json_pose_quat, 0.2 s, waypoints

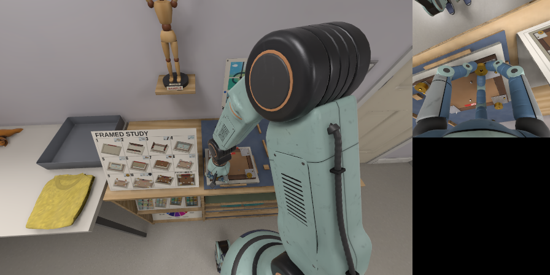R 330 132 57, -1 0 -100, 79 61 0, 19, tips 0 -17 146, 15 9 146, -16 9 146. Base. Camera 43 205 737, 60 -4 -80, -7 -100 0
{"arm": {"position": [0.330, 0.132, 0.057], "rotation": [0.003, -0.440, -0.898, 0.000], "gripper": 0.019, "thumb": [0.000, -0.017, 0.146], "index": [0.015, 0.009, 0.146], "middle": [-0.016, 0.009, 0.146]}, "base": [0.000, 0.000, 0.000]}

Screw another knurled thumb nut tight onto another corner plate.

{"arm": {"position": [0.330, 0.132, 0.058], "rotation": [0.003, -0.527, -0.850, 0.000], "gripper": 0.004, "thumb": [0.000, -0.006, 0.141], "index": [0.000, 0.003, 0.139], "middle": [-0.003, 0.000, 0.139]}}
